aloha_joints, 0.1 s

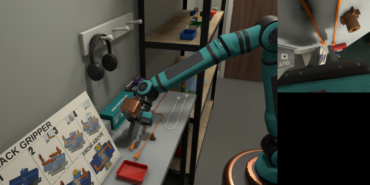R joints -26 10 112 61 56 -106, 616 458 39, -9 77 -64, -99 -12 0, 29. Camera 157 1160 682, 46 -76 -45, -86 -50 -3
[-0.462, 0.181, 1.949, 1.068, 0.978, -1.851, 0.27]

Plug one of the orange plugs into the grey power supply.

[-0.477, 0.199, 1.959, 1.090, 0.954, -1.873, 0.27]
